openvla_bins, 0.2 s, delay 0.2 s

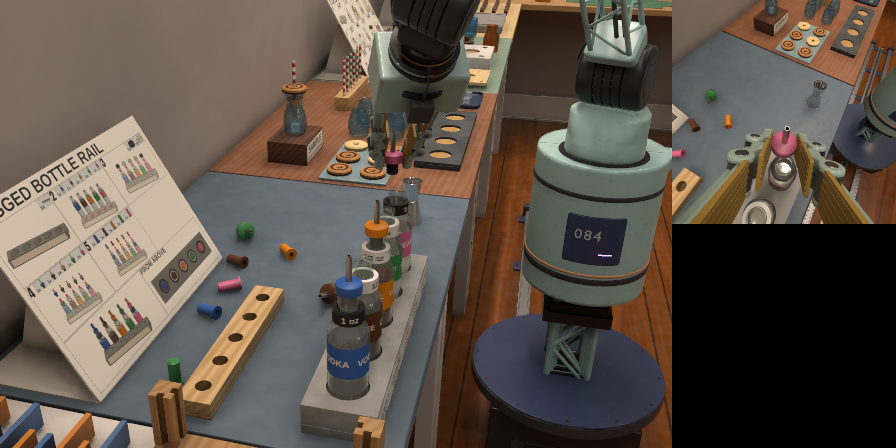R 92 -112 1168, -8 45 89, 99 -3 11, 32. Base. Camera 665, 0 -90 -44

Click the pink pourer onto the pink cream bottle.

128 130 128 128 128 128 30 128 128 128
